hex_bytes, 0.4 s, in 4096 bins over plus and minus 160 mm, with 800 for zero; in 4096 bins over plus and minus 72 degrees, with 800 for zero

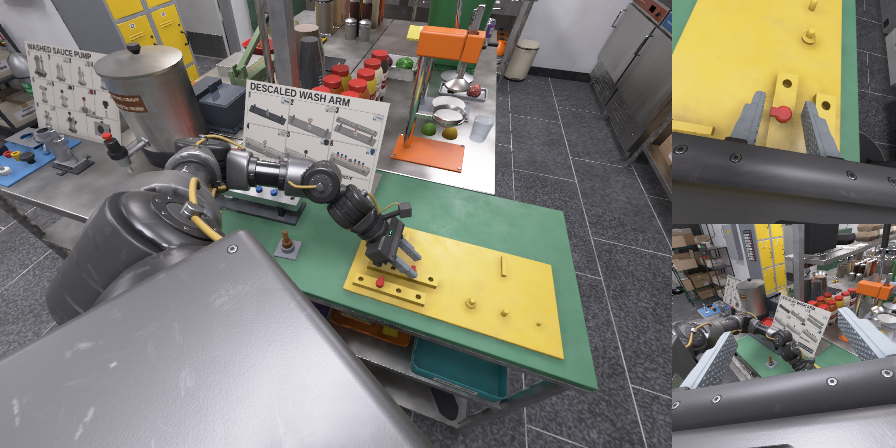R 203 51 108, -47 10 87, 86 -15 48, 110. L 178 577 380, 72 64 -27, -35 0 -94, 40. Base. Head 50 49. Camera 631, 0 75 66, 100 0 0

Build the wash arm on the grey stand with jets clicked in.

80080080080080080000079A7FD854800800800A25800800800800800
